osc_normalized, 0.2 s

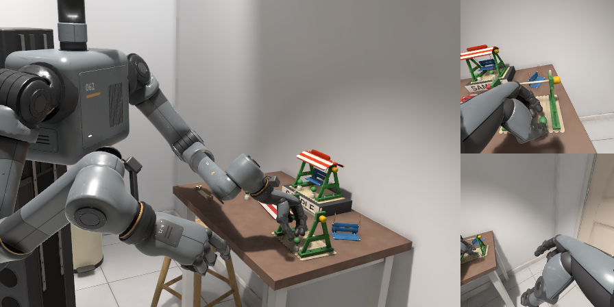R 469 -300 192, 5 64 -77, 100 -8 1, 50, tips 17 1 124, 28 92 125, 6 44 75, -13 40 67. L 605 118 54, 37 -23 -90, -53 -85 0, 21, tips 17 -28 124, 25 -65 124, 6 -65 125, -13 -40 66. Base. Camera 666 -935 579, -22 93 -29, 97 24 5

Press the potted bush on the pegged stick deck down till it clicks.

[0.000, 0.000, 0.000, 0.000, 0.000, 0.000, -0.04, 0.000, 0.000, 0.000, 0.000, 0.000, 0.000, 0.000, 0.000, 0.000, 0.000, 0.000, 0.000, -0.002, 0.000, 0.006, 0.009, 0.016, 0.004, 0.56, 0.000, 0.000, 0.000, 0.000, 0.000, 0.000, 0.000, 0.000, 0.000, 0.000, 0.000, 0.000, 0.000, 0.000, 0.000]
